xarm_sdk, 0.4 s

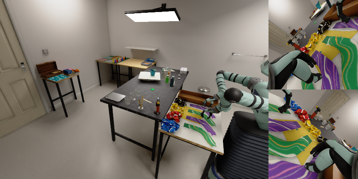R 418 -103 860, 4 0 -100, 99 11 4, 29, tips 12 19 104, 18 60 105, 3 60 105. L 428 102 860, 4 0 -100, -98 18 -4, 29, tips 13 -18 104, 18 -60 105, 4 -60 105. Base. Camera 573 1228 1615, 42 -79 -45, -88 -47 0
right.set_servo_cartesian([417.8, -102.8, 860.1, 177.6, 0.1, 96.4])
right.set_gripper_position(301)
right.move_thumb(12.4, 18.8, 104.0)
right.move_index(17.6, 59.8, 105.1)
right.move_middle(3.4, 60.1, 104.8)
left.set_servo_cartesian([428.2, 101.8, 859.6, -177.5, 0.2, -100.2])
left.set_gripper_position(303)
left.move_thumb(12.6, -18.4, 104.3)
left.move_index(17.8, -59.6, 104.9)
left.move_middle(3.7, -60.0, 105.3)
base.move(0.0, 0.0, 0.0)

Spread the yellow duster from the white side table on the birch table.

right.set_servo_cartesian([434.7, -101.2, 824.9, 178.0, -0.4, 93.6])
left.set_servo_cartesian([452.7, 103.0, 824.6, -177.8, 0.3, -97.4])
